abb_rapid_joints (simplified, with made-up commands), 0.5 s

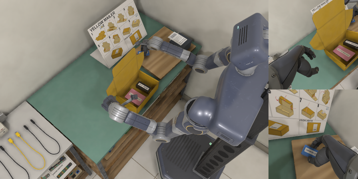R joints 14 36 -32 71 -11 -78 69, 630 -219 841, 14 13 -98, 66 -75 0, 35, tips 15 21 124, 24 71 125, 6 72 125, -9 40 57, -21 40 52. L joints 14 28 16 107 29 -108 -26, 474 267 962, 0 -21 -98, -96 26 -6, 36, tips 15 -21 124, 23 -72 125, 6 -72 125, -10 -40 66, -22 -40 59. Torso joints 590. Base. Camera 58 666 2039, 31 -43 -85, -81 -59 0
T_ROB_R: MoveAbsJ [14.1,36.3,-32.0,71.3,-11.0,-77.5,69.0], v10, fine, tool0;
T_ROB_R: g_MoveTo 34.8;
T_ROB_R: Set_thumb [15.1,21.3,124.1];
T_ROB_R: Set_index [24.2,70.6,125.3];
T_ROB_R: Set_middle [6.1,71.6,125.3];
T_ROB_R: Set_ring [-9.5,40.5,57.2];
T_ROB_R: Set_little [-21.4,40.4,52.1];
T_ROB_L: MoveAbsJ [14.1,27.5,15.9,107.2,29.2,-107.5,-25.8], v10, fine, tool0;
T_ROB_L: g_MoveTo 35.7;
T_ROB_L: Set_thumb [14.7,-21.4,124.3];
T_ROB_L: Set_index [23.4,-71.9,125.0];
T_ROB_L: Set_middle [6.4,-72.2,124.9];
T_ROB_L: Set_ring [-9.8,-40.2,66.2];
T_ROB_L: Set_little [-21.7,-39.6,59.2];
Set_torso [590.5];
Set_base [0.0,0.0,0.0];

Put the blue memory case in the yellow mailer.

T_ROB_R: MoveAbsJ [14.8,35.4,-31.5,86.2,-9.4,-89.2,62.3], v150, fine, tool0;
T_ROB_R: g_MoveTo 19.8;
T_ROB_R: Set_thumb [17.2,46.0,117.5];
T_ROB_R: Set_index [22.2,57.7,122.4];
T_ROB_R: Set_middle [6.1,60.7,121.4];
T_ROB_R: Set_ring [-10.6,42.1,56.2];
T_ROB_R: Set_little [-21.4,41.4,51.2];
T_ROB_L: MoveAbsJ [14.1,27.5,15.9,107.2,29.2,-107.6,-25.8], v10, fine, tool0;
T_ROB_L: Set_thumb [15.0,-22.3,124.5];
T_ROB_L: Set_index [23.4,-71.3,125.0];
T_ROB_L: Set_middle [6.3,-71.6,124.9];
T_ROB_L: Set_ring [-9.8,-40.2,66.3];
T_ROB_L: Set_little [-21.6,-39.6,59.3];
Set_base [-0.2,0.2,0.0];
